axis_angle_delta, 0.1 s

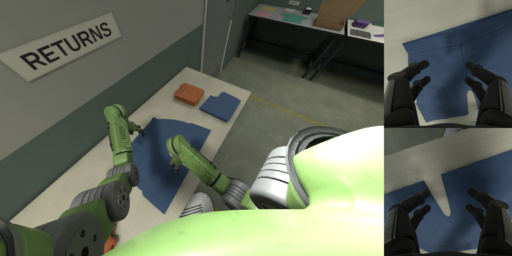R 341 -18 119, 0 -1 -100, -48 88 -1, 72, tips 18 -42 147, 18 46 147, -18 46 147, -18 -46 147. L 573 239 138, 0 0 -100, 48 -88 0, 71, tips 18 42 147, 18 -45 147, -18 -45 147, -18 45 147. Base. Head -15 58. Camera 100 -17 877, 51 -14 -85, -26 -97 0

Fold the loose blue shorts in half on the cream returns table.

right position: -2.9 3.1 -0.5; rotation: 0.18 -0.03 0.98 2.5; gripper: 6.6; thumb: 0.0 0.3 0.0; index: 0.0 -0.4 0.0; middle: 0.0 -0.4 0.0; ring: 0.0 0.5 0.0
left position: -0.4 2.5 -0.8; rotation: -0.01 0.02 1.00 2.5; gripper: 6.5; thumb: 0.0 -0.3 0.0; index: 0.0 0.5 0.0; middle: 0.0 0.5 0.0; ring: 0.0 -0.5 0.0
base: 0.0 0.0 0.0
